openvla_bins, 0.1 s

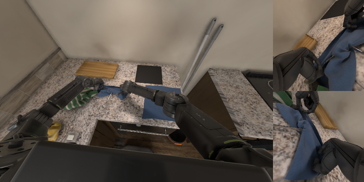R -108 11 763, -1 58 81, -44 -73 52, 7, tips 15 25 90, 15 54 92, 5 36 62, -8 34 55, -18 33 50. L -291 -28 765, 0 58 81, -33 77 -55, 0, tips 15 -32 92, 16 -43 91, 5 -38 54, -8 -35 49, -18 -35 44. Base. Head 6 54. Camera 1540, 0 -58 -81

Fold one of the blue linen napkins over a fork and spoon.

128 128 128 128 128 128 26 128 128 128 128 128 128 128 128 128 128 128 128 128 128 128 128 128 129 128 128 128 1 128 128 128 128 128 128 128 128 128 128 128 128 128 128 128 128 128 128 128 128
